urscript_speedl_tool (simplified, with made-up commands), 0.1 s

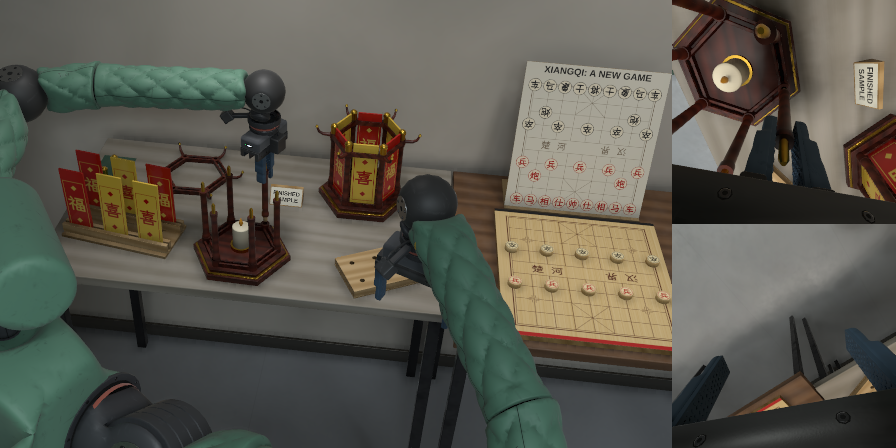R 168 957 982, 0 100 -1, -86 0 51, 110. L -109 1076 1499, 0 100 0, 51 0 86, 15. Base. Camera 1256, 3 63 78, 100 -4 0

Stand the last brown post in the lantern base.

right: speedl(in_tool([0.000, 0.000, 0.000, 0.00, 0.00, 0.00]), a=5)
right: rq_move(0)
left: speedl(in_tool([0.009, -0.006, 0.020, 0.00, 0.00, 0.00]), a=5)
left: rq_move(236)
set_base([0.000, 0.000, 0.00])
